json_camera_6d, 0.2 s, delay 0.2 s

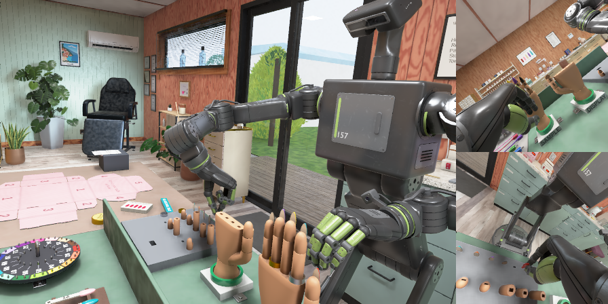R -26 153 792, -6 98 20, 94 -1 33, 0, tips 15 40 124, 17 52 125, 7 44 71, -10 40 63, -21 39 57. L 157 183 516, -67 74 -5, 67 64 38, 8, tips 15 -36 124, 21 -58 125, 4 -58 125, -12 -58 122, -28 -60 109. Camera 1218, 6 -98 -21
{"right": {"position": [-0.026, 0.153, 0.792], "rotation": [-0.323, -0.207, 0.923, 0.945, -0.011, 0.328], "gripper": 0.000, "thumb": [0.015, 0.040, 0.124], "index": [0.017, 0.052, 0.125], "middle": [0.007, 0.044, 0.071], "ring": [-0.010, 0.040, 0.063], "little": [-0.021, 0.039, 0.057]}, "left": {"position": [0.157, 0.183, 0.516], "rotation": [-0.311, -0.222, 0.924, 0.672, 0.636, 0.379], "gripper": 0.008, "thumb": [0.015, -0.036, 0.124], "index": [0.021, -0.058, 0.125], "middle": [0.004, -0.058, 0.125], "ring": [-0.012, -0.058, 0.122], "little": [-0.028, -0.060, 0.109]}}

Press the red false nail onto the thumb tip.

{"right": {"position": [-0.015, 0.140, 0.751], "rotation": [0.155, -0.191, 0.969, 0.987, 0.059, -0.146], "gripper": 0.000, "thumb": [0.016, 0.051, 0.120], "index": [0.019, 0.042, 0.121], "middle": [0.007, 0.044, 0.066], "ring": [-0.010, 0.040, 0.059], "little": [-0.020, 0.040, 0.054]}, "left": {"position": [0.156, 0.183, 0.516], "rotation": [-0.312, -0.221, 0.924, 0.672, 0.636, 0.379], "gripper": 0.008, "thumb": [0.015, -0.035, 0.124], "index": [0.021, -0.059, 0.125], "middle": [0.004, -0.058, 0.126], "ring": [-0.012, -0.058, 0.122], "little": [-0.028, -0.060, 0.109]}}
